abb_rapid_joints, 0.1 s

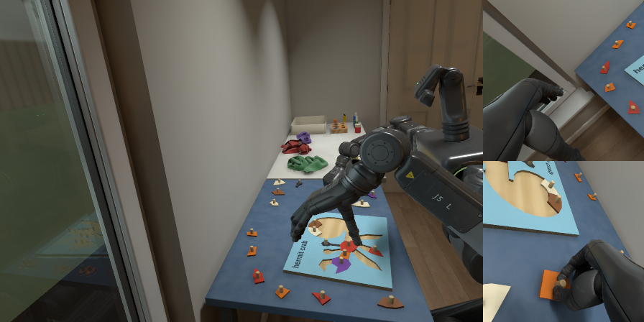R joints 97 89 -99 127 88 -44 -8, 394 -291 33, 0 0 -100, 70 71 0, 0, tips 15 34 124, 16 55 126, 7 43 71, -10 40 63, -21 39 57. L joints 103 87 -55 109 95 -90 13, 419 419 283, 0 0 -100, -98 19 0, 96, tips 15 12 123, 21 -106 124, 4 -106 125, -13 -107 122, -28 -104 102. Torso joints 174. Base. Camera 407 981 639, 29 -91 -30, -96 -27 -11
T_ROB_R: MoveAbsJ [97.0,88.7,-98.7,127.4,87.8,-43.8,-8.4], vmax, fine, tool0;
T_ROB_R: g_MoveTo 0.4;
T_ROB_R: Set_thumb [14.8,33.8,124.3];
T_ROB_R: Set_index [16.1,55.2,125.5];
T_ROB_R: Set_middle [6.6,43.3,71.4];
T_ROB_R: Set_ring [-10.0,40.1,62.9];
T_ROB_R: Set_little [-21.0,39.3,56.8];
T_ROB_L: MoveAbsJ [103.2,86.6,-54.8,109.3,95.0,-89.9,13.2], vmax, fine, tool0;
T_ROB_L: g_MoveTo 96.0;
T_ROB_L: Set_thumb [15.1,12.0,123.1];
T_ROB_L: Set_index [21.1,-105.7,124.2];
T_ROB_L: Set_middle [4.0,-106.2,125.3];
T_ROB_L: Set_ring [-12.5,-106.9,121.5];
T_ROB_L: Set_little [-28.1,-104.4,102.2];
Set_torso [174.0];
Set_base [0.0,0.0,0.0];

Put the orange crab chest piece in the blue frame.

T_ROB_R: MoveAbsJ [99.1,87.5,-95.9,127.9,92.4,-48.6,-11.4], vmax, fine, tool0;
T_ROB_R: g_MoveTo 0.0;
T_ROB_R: Set_thumb [16.9,46.8,120.3];
T_ROB_R: Set_index [18.1,43.2,121.5];
T_ROB_R: Set_middle [6.6,43.3,68.4];
T_ROB_R: Set_ring [-10.0,40.1,59.9];
T_ROB_R: Set_little [-20.4,40.3,54.7];
Set_base [-0.1,-0.2,0.0];
